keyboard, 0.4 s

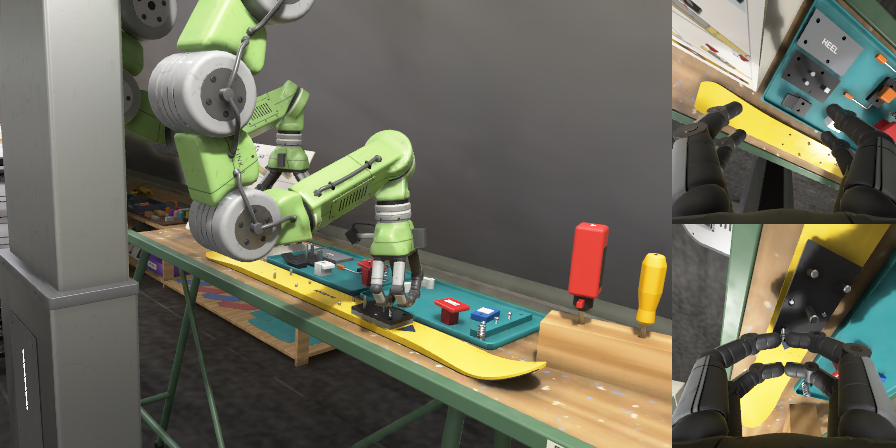R 122 337 957, 12 99 -7, 44 1 90, 3, tips 18 -10 131, 18 9 131, -18 7 130, -18 -8 130. L -107 253 1390, 0 100 0, 94 0 -33, 94, tips 18 55 147, 18 -55 147, -18 -55 147, -18 55 147. Base. Camera 1249, 1 20 98, 100 -4 0

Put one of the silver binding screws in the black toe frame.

R> a1 w1 x3
